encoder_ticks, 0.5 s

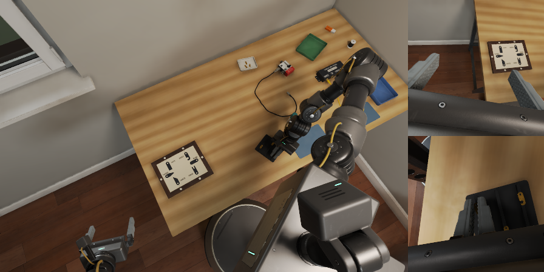R joints 58 88 -127 129 -14 -12 -158, 176 -368 37, 7 45 -89, 99 -15 0, 8. L joints 93 64 -74 131 -62 -5 -66, 509 242 377, 50 -50 -71, -70 -71 0, 110. Torso joints 820. Base. Camera 260 101 1188, 20 -30 -93, -84 -55 -1
2704,3046,604,3511,1886,1911,246,8,3105,2775,1200,3542,1348,1986,1298,110,820,0,0,2048

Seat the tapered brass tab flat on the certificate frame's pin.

2714,3047,615,3533,1866,1886,269,5,3105,2775,1200,3541,1348,1986,1297,110,820,0,0,2048
